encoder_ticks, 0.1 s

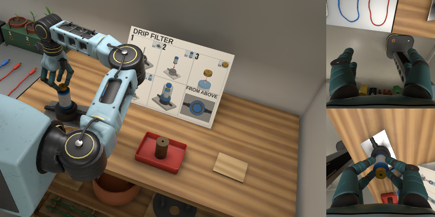R joints 103 8 -96 83 103 -87 94, 451 38 161, 0 0 -100, 94 -35 0, 19, tips 18 -18 131, 19 18 131, -19 19 131, -19 -19 131. L joints 39 114 -16 137 -60 92 -53, 287 330 233, 0 0 -100, 0 -100 0, 112, tips 19 66 131, 19 -66 131, -19 -66 131, -19 66 131. Torso joints 624. Base. Camera -304 -441 896, 71 9 -69, 23 -97 11
3220,2144,952,2997,3225,1056,3119,19,18,-18,131,19,18,131,-19,19,131,-19,-19,131,2487,3345,1862,3612,1371,3094,1441,112,19,66,131,19,-66,131,-19,-66,131,-19,66,131,624,0,0,2048

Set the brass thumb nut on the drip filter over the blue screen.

3237,2152,929,2987,3241,1070,3508,19,18,-18,131,19,18,131,-19,-1,123,-19,0,123,2488,3345,1861,3612,1371,3094,1441,112,19,66,131,19,-66,131,-19,-66,131,-19,66,131,624,0,0,2048
